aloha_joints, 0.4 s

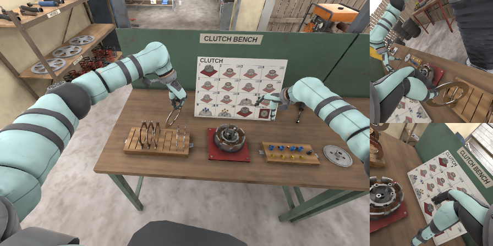R joints 61 40 -49 53 95 -62 -1, 644 -232 217, 0 0 -100, 83 56 0, 81, tips 13 -10 103, 18 89 104, 3 90 105. L joints 71 39 -58 63 130 -98 -36, 542 142 270, 4 19 -98, 17 97 20, 0, tips 12 -37 104, 15 -46 105, 6 -38 52. Torso joints 421. Base. Head 11 47. Camera 76 14 703, 66 13 -74, 19 -98 0
[1.245, 0.676, -1.011, 1.102, 2.261, -1.705, -0.625, 0.00, 0.012, -0.037, 0.104, 0.015, -0.046, 0.105, 0.006, -0.038, 0.052, 1.065, 0.701, -0.857, 0.933, 1.660, -1.076, -0.023, 1.00, 0.013, -0.010, 0.103, 0.018, 0.089, 0.104, 0.003, 0.090, 0.105, 0.421, 0.000, 0.000, 0.000, 0.189, 0.826]

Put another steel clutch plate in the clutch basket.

[1.349, 0.499, -1.113, 1.042, 2.158, -1.861, -0.757, 0.00, 0.015, -0.046, 0.101, 0.016, -0.036, 0.101, 0.006, -0.038, 0.052, 1.064, 0.702, -0.857, 0.935, 1.659, -1.076, -0.022, 1.00, 0.013, -0.010, 0.103, 0.018, 0.089, 0.104, 0.003, 0.090, 0.105, 0.421, 0.000, 0.000, 0.000, 0.188, 0.825]
